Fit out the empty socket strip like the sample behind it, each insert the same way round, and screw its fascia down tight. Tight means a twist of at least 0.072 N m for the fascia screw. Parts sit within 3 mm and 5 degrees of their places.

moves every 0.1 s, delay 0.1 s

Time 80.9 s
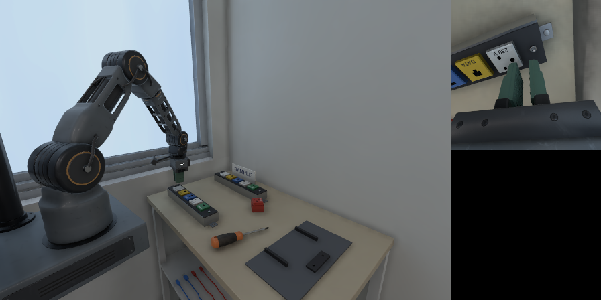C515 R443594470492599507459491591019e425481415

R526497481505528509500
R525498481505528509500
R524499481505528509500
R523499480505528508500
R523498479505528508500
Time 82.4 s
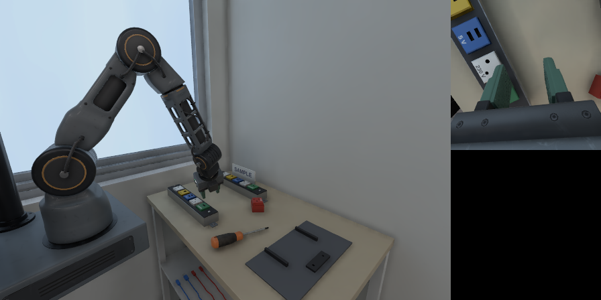C515 R480592435500585552594483529046e442476389

R514501470504529505500
R514501470504529505500
R513502469503529505500
R512502468503529505500
R510502467503529505500
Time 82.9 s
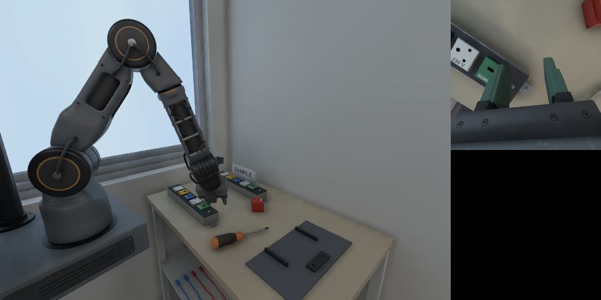C515 R487593420518583553598492480046e443475382

R509502467504529505500
R508503466503529505500
R507504466503529505500
R505505466503529505500
R503506466502528505500
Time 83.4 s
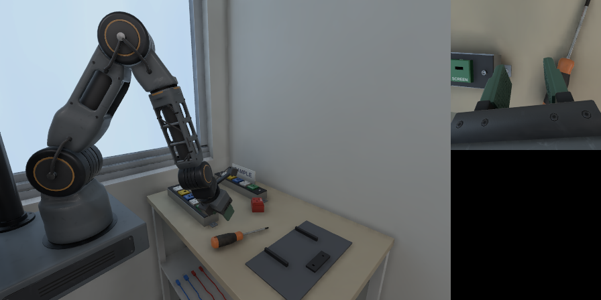C515 R492594400538582542569505428046e444474374

R502508472501523504500
R500510479501517504500
R500507488500510503500
hold
hold
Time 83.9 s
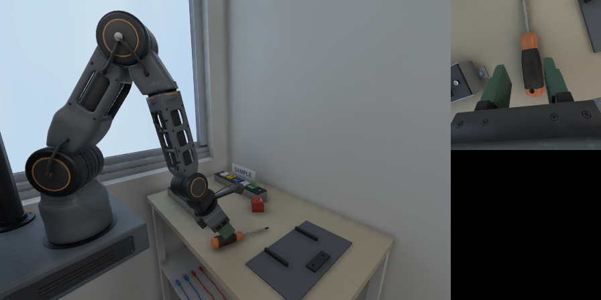C515 R493598389544584530542510410046e446475372

hold
R502511500
R502522500
R502523501500501500500
R501516501
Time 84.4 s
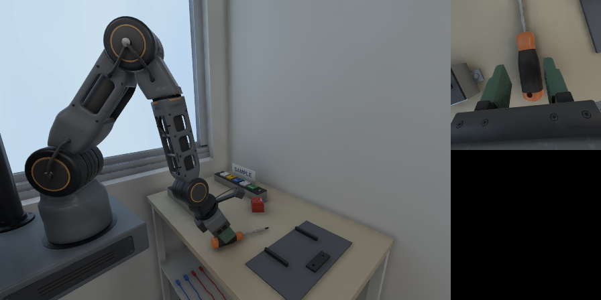C515 R494604389544585530542510410046e452481372

R500508500
hold
hold
hold
R500500500500500500460
R500500500501500500460
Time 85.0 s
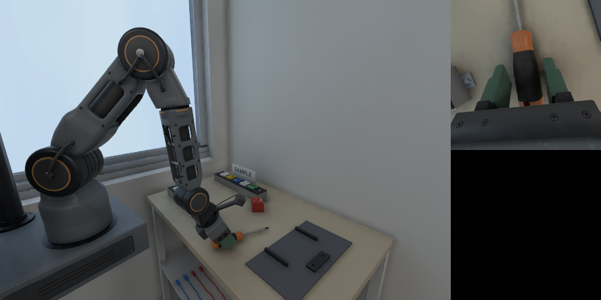C515 R494607389545584530541510410046e454482372

R500500500500500500460
R500500500500500500460
R500500500500500500464
hold
R500491500500500498500
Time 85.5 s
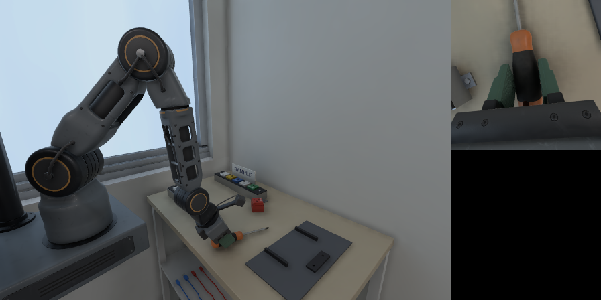C515 R494607389545584530541510410033e454482372

R501475500500499495500
R502460502501495492500
R503450503502489489500
R503451504502484489500
R503460505500480491500
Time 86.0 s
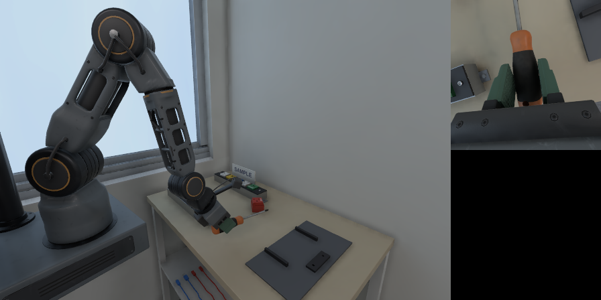C515 R495589390552577537552506415033e437470370

R503469505498478493500
R503475505495478495500
R501479504493477497500
R501482504491476497500
R501485503489476498500
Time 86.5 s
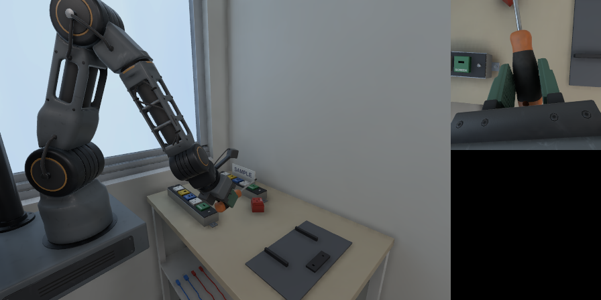C515 R496574392541576550582494443033e427466368

R501487502486476498500
R501490502484475499500
R501492501483476499500
R501493501482477499500
R501494500481478499500
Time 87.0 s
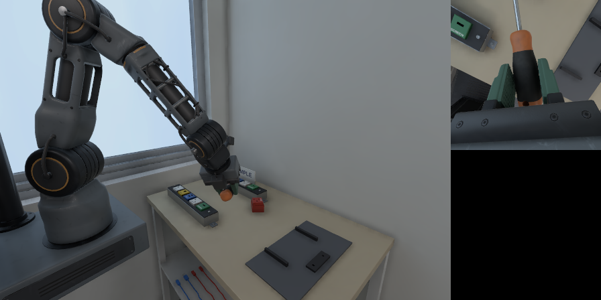C515 R496568393522588541597481488033e424465370

R501496500480479499500
R501498500480479498500
R502499499479479498500
R502501499479480498500
R503504499479481498500
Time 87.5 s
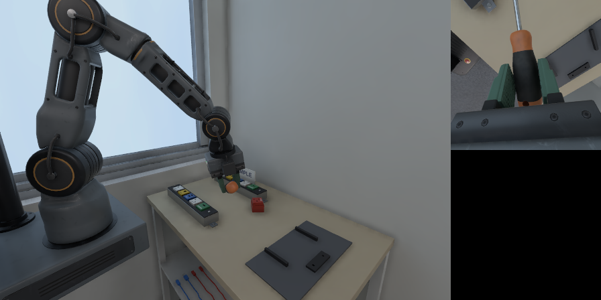C515 R497567393515598516594481529033e424465373

R503508499478481498500
R502515499481484500500
R501525499486488503500
R494518507493493506500
R483496522501498506500
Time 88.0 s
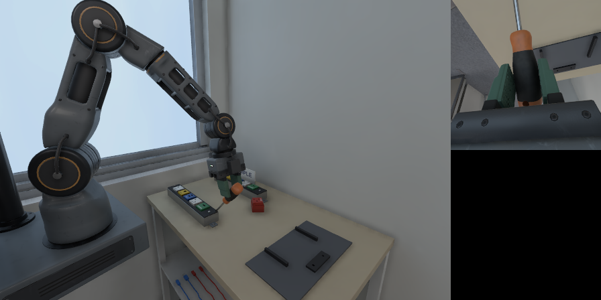C515 R498575393515598485579498561033e432469380

R475480532506500505500
R472479535508500506500
R476485533508500507500
R478490529507500506500
R480493526506500504500
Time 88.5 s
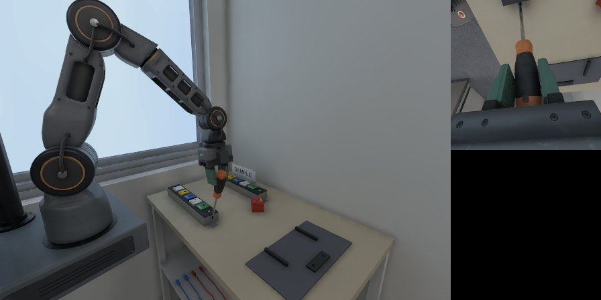C515 R485567409505600494579500562032e423466381

R483496522505500504500
R490493514504500503500
R498484504
R501479499
R500479499
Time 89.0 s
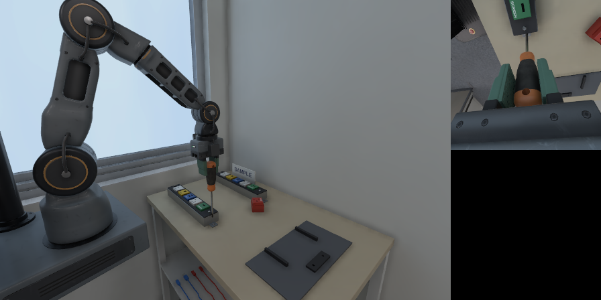C515 R479562416500600500578500562031e419464379

R498484500500489500500
R494490499500469500500
R492495498500454500500
R490499497500449501500
R491501497500449501500
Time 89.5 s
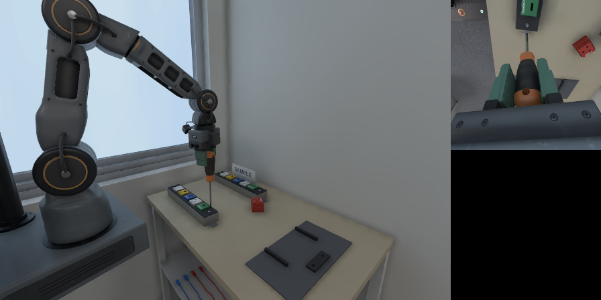C515 R477556416500600500540499592031e414463377

R494502496500449500500
R497502496500460500500
R499503498500481500500
R499503500500495500500
hold
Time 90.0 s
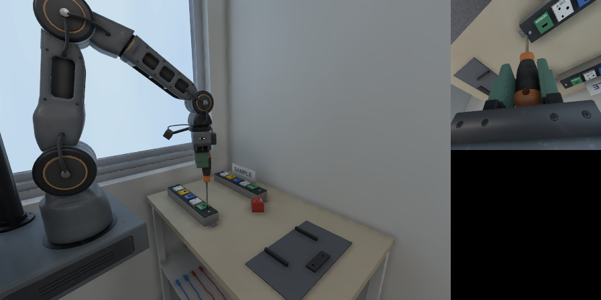C515 R474557414500600500477500597031e413463376

hold
hold
R501501503
R502503507
R503505506
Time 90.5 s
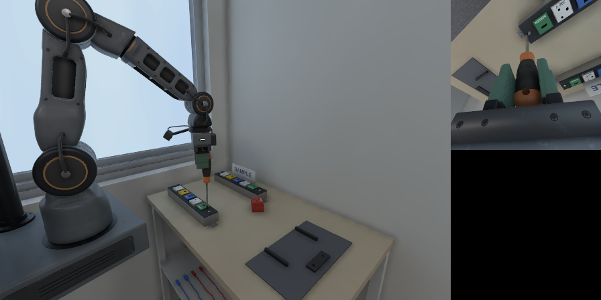C515 R475558416500600500477500597031e414463377

R502505502
R502505500
R502505500
R501505500
R499505500500501500500
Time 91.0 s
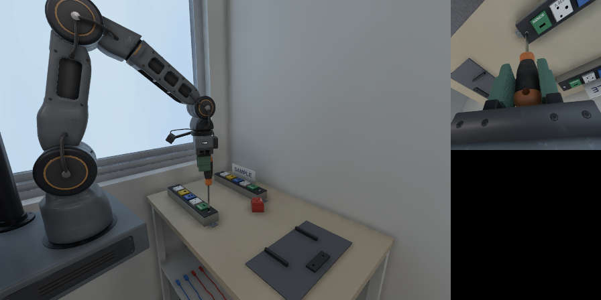C515 R476561416500600500477500597031e416464378

R499504500499510500500
R499504502499520500500
R500504503499529500500
R500504503500536500500
R500504503500540500500
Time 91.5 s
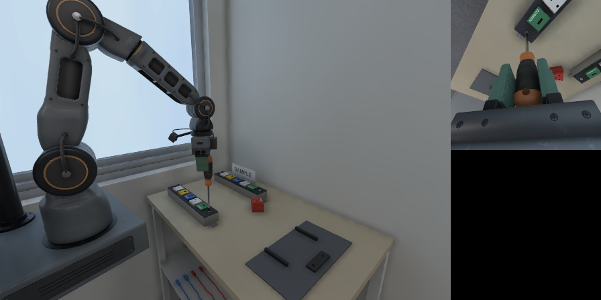C515 R475561417501600500509500600031e416464379

R501504503500540500500
R501504503500540500500
R502504503500540500500
R502504503500540500500
R503504502500540500500
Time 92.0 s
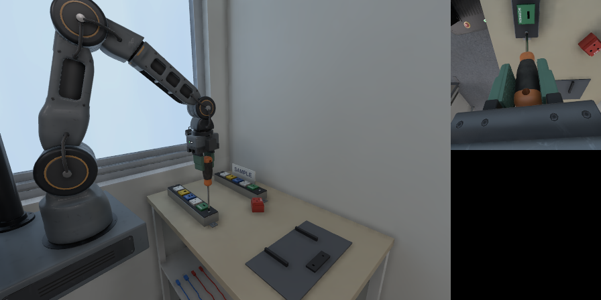C515 R476561419501600500578499562031e418464380

R503504502501540500500
R503504501501541500500
R503504501500541500500
R504504501500540500500
R504504500501540500500
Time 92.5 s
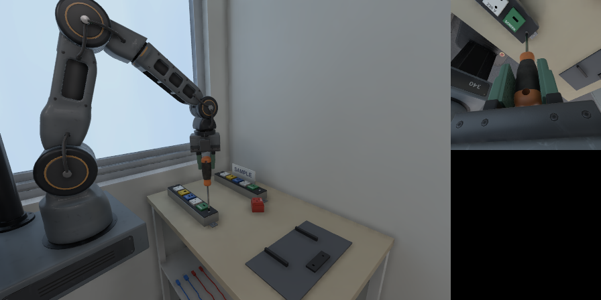C515 R478561420501600499600499500031e419465381

R504504499501540500500
R503504499501540500500
R503504499501537500500
R502504499501524500500
hold
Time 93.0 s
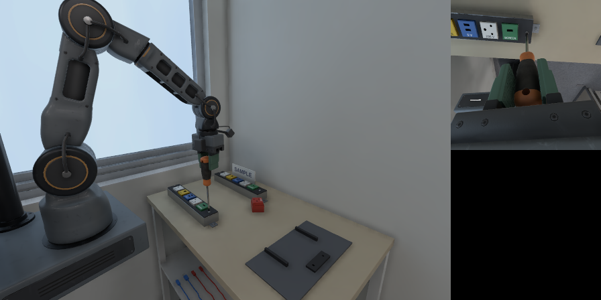C515 R480561419500600500576500435031e420465381

hold
hold
R500500501
R500497501501497500500
R498495501501480500500
R497495501500461500500
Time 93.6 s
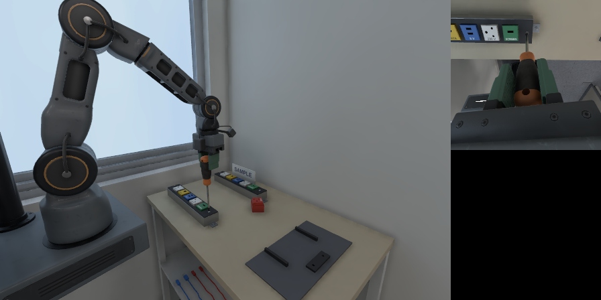C515 R480560420500600500579500438031e420465381

R496496501500452500500
R496497500500450500500
R495497498500449500500
R496497497500449501500
R496498497499450501500
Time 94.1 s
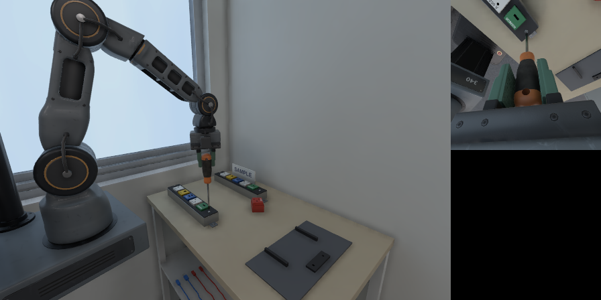C515 R477558419501600500597499523031e417464379

R497498496500450500500
R498497495500450500500
R499497494500450500500
R499498494500449500500
R500498493500449500500
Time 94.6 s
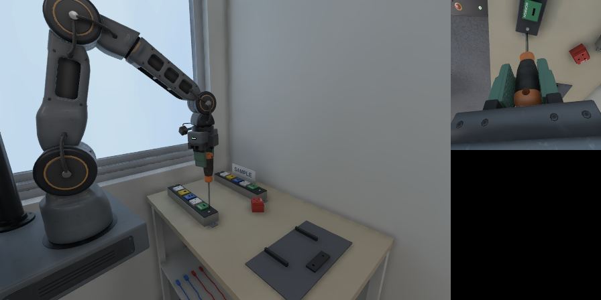C515 R476557417500600500540500592031e415464378

R501499493499450500500
R502499494499450500500
R502500495500449501500
R503500495500449501500
R504500496500450500500
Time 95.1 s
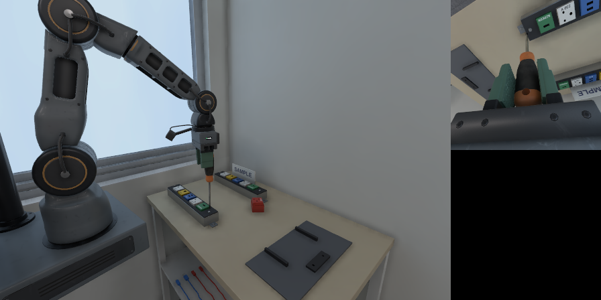C515 R477557414500600500450500587031e415463377

R504500496500453500500
R503501498500470500500
R501502499
hold
hold
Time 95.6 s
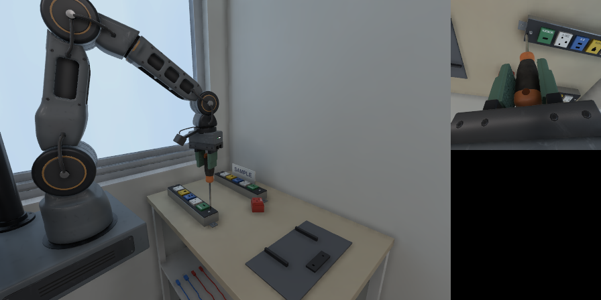C515 R478557412500600500412500548031e416463377

hold
R497501504500499500500
R493503507
R495505506
R499506503
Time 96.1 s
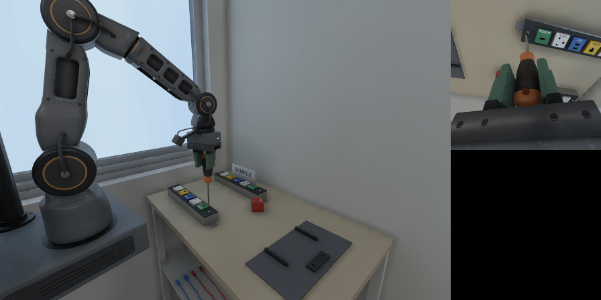C515 R477558414500600500412500548031e415463377

R502506501
R501505501
R500505501
R500505500500502500500
R499504500500510500500
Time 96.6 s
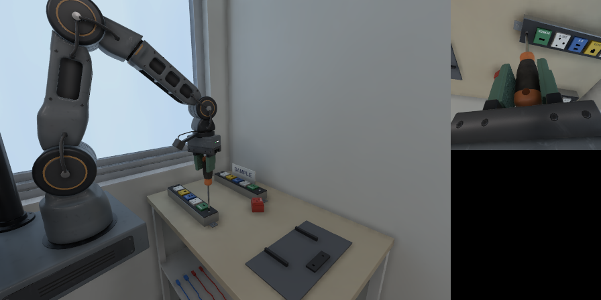C515 R477561415500600500412500548031e417464378

R498504500500520500500
R497504501500531500500
R497504502500539500500
R497504503500543500500
R498504503500544500500
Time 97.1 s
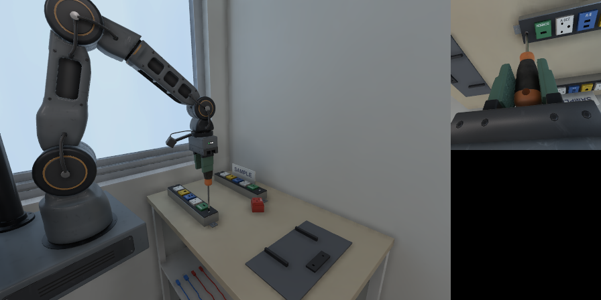C515 R476561416501600501446500584031e416464378

R498504504500544501500
R499504504500545501500
R499504504500545501500
R499504504500544500500
R500504504500544501500
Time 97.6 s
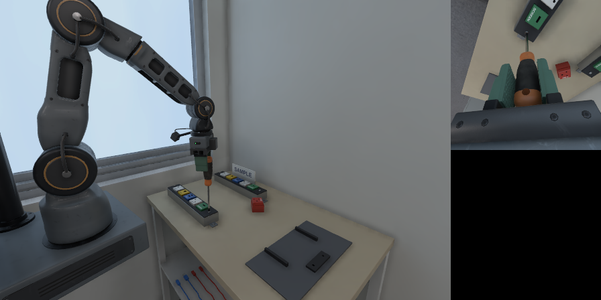C515 R475561418501600500532500595031e416464379

R501503503500544501500
R502504503501544501500
R502504503501544501500
R502504503500544501500
R503503502500544501500
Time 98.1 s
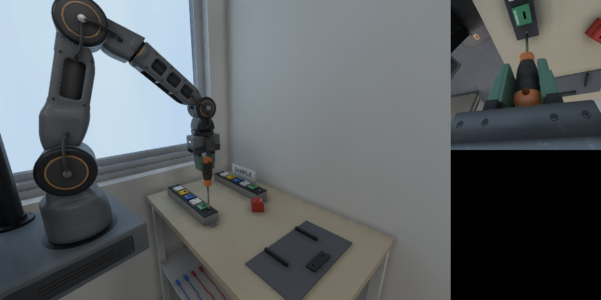C515 R477561420501600500590499543031e418464380

R503502501501544500500
R503502501501545501500
R503503501501545501500
R499500500500491500500
hold
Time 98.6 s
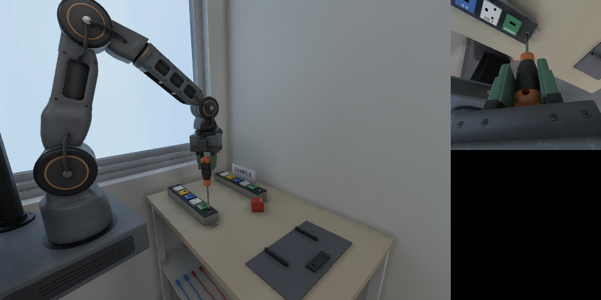C515 R478561420501600500598499480031e419465381

hold
hold
hold
R500496500
R500493500500496500500
R496489503500478501500
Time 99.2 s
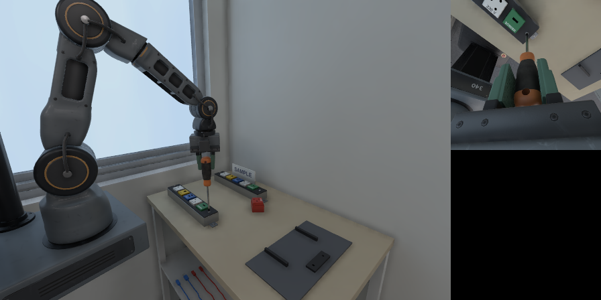C515 R478561420501600500600499504031e418465380

R492485506500460501500
R489484508499451501500
R488494508499450501500
R488498509500450501500
R487498510500450501500
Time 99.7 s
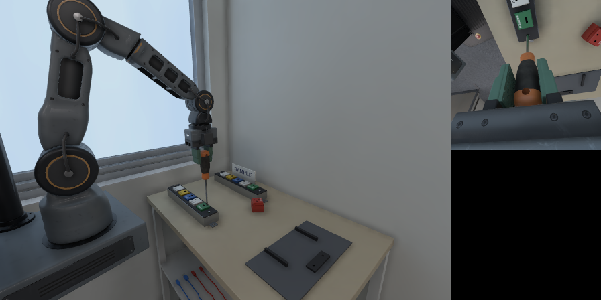C515 R474556423500600499575500566031e415464379

R486497512500450500500
R486498514500450500500
R485498517500450501500
R484498519500450501500
R484498521500450501500
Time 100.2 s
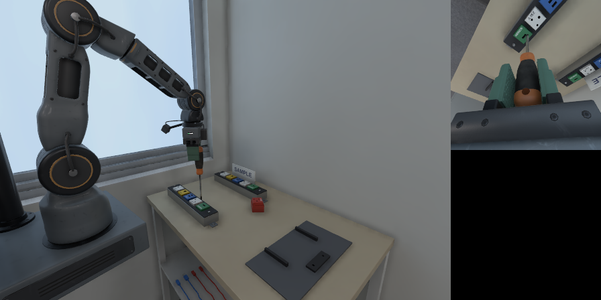C515 R465555431500600499483501599031e412463380

R483498523500450500500
R483499526500450500500
R482499527500451501500
R483499528500451501500
R483499528501450501500
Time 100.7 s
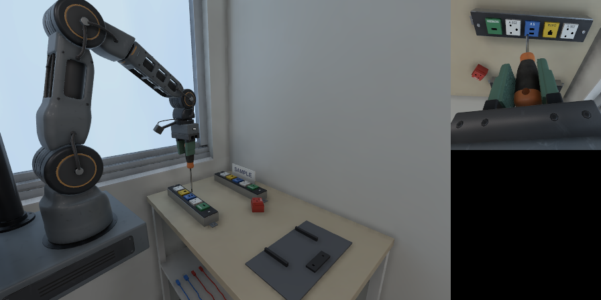C515 R455554444500600499411501546031e412464384

R484499529501450501500
R484500528500450500500
R485501528500450500500
R486501527500450500500
R488500525501450501500
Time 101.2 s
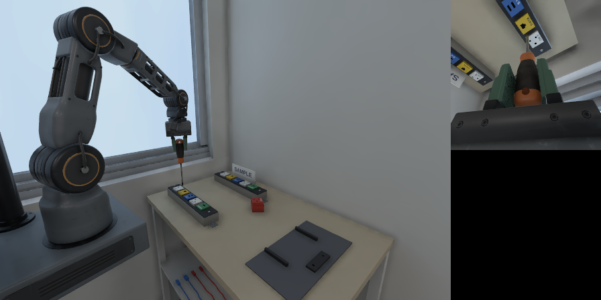C515 R446554459500600499410500456031e413466393

R489500523501450501500
R489501521500450500500
R490502520500450500500
R491503518500450501500
R492503516500450501500
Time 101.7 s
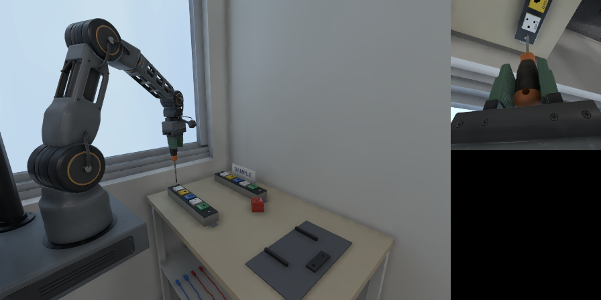C515 R440555471500600500481500402031e413469400

R491504515500450500500
R491506513500454500500
R495505508501471500500
R499503502
hold
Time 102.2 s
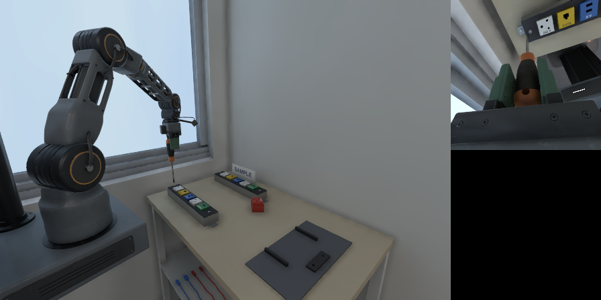C515 R436558477501600500551500414031e413471404

hold
hold
R503501496
R505503492
R503505493
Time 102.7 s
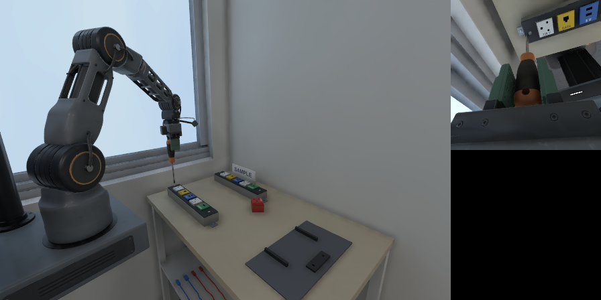C515 R437558476500600500551500414031e413471404

R500505497
R498506499
R498505499
R499505500
R500506500499501501500
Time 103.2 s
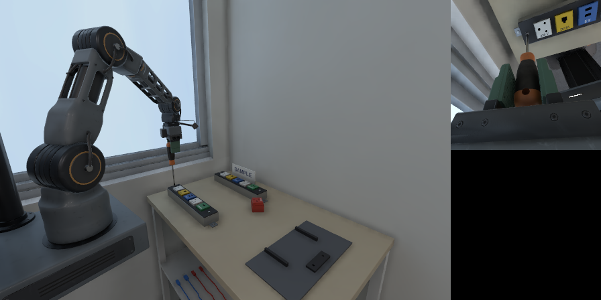C515 R437561474501600501551500414031e413471403

R501507499499509501500
R501507497499520500500
R501507496500532500500
R501507495499540500500
R501507495499544500500
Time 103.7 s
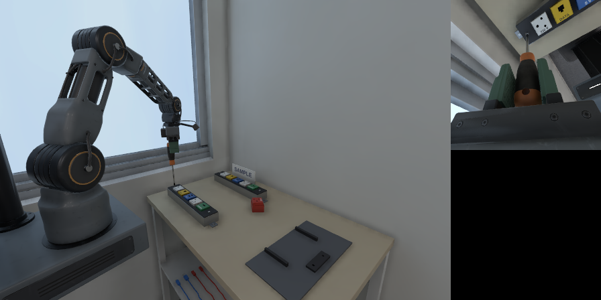C515 R438561473500600500511500401031e414471403

R500507494499545500500
R499507494499545500500
R498507495499545500500
R497506495499545500500
R496506496499545500500
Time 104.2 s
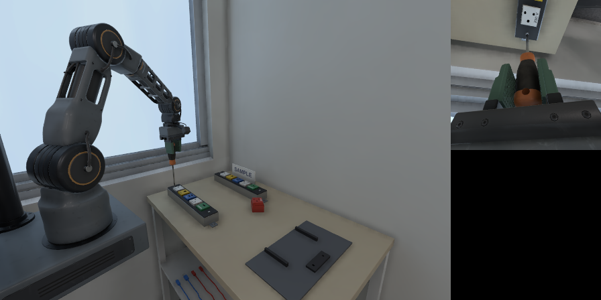C515 R437561471500600500441500419031e413470401

R496506496499545500500
R495506497499546500500
R495506498499546500500
R495506498499545500500
R495506499499545500500
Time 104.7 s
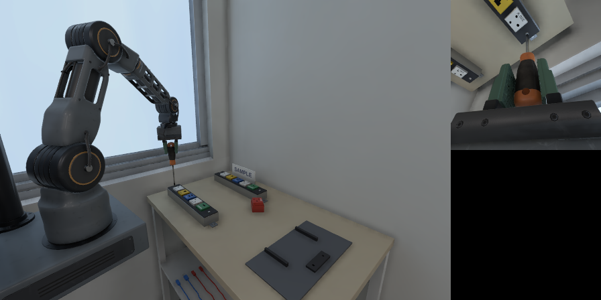C515 R435561469500600500401500489031e412469400

R495506500499545500500
R495506501499545500500
R495506501499545500500
R496506502499545501500
R497506502499542501500
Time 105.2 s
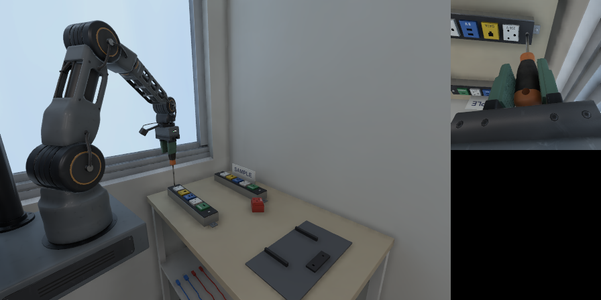C515 R432561470500600500424500565031e411469400

R498506502499527501500
hold
hold
hold
R499503499
R500500499499497500500
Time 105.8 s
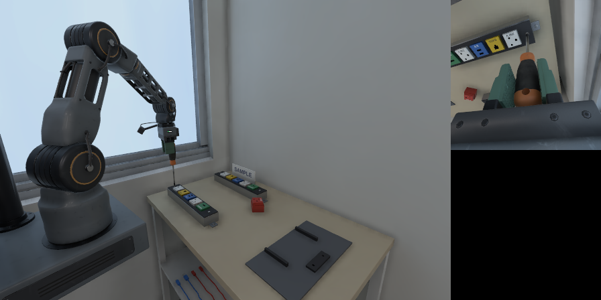C515 R432561471500600500448500586031e411469400

R501498498499480500500
R503496496500462501500
R504496497500452501500
R505497498500451500500
R506497500500450500500
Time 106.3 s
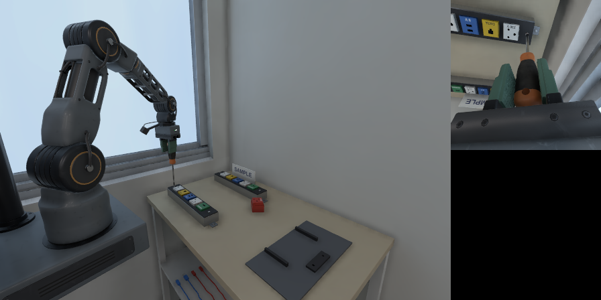C515 R433559470499600500407500537031e411469399

R506497501500450500500
R505498502500450500500
R505498504500450500500
R505497505500450500500
R505497506500450501500
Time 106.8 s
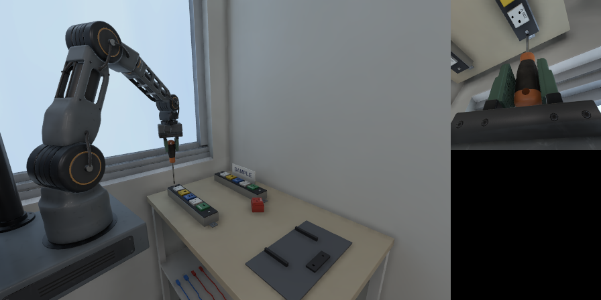C515 R436558471500600499410500456031e412469400

R504498506501451501500
R503499507501450500500
R502499507500450500500
R500499507500450500500
R499499507500450501500
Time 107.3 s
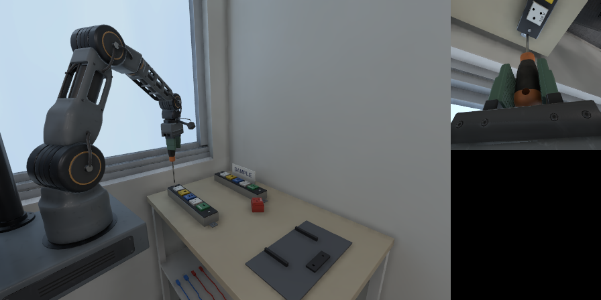C515 R437557475500600499490499400031e413470403

R499499507500450501500
R498500507500450500500
R497500505501454500500
R498501503501471501500
R499502501500489501500
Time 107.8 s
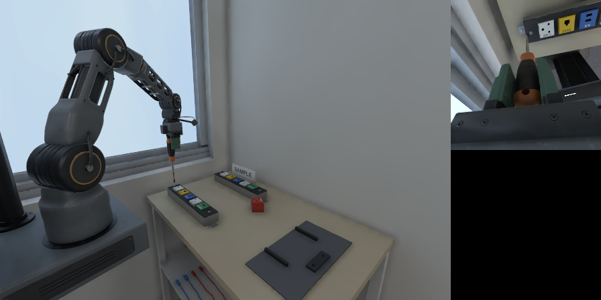C515 R436557478500600500563500422031e413471405

R500502500500498500500
hold
hold
hold
R502501496
R504502492
